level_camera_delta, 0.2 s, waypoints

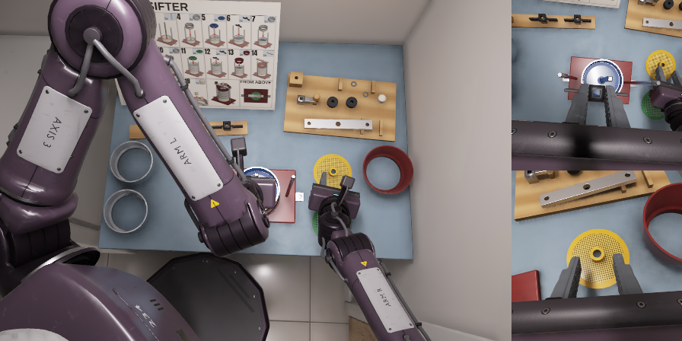R 191 1057 239, 15 71 69, 98 1 -21, 40. L -23 834 186, 2 91 41, 100 0 -3, 19. Base. Camera 1109, 0 97 24, 100 0 0

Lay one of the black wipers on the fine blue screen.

R500500500 L516503515500500500481 B500500500
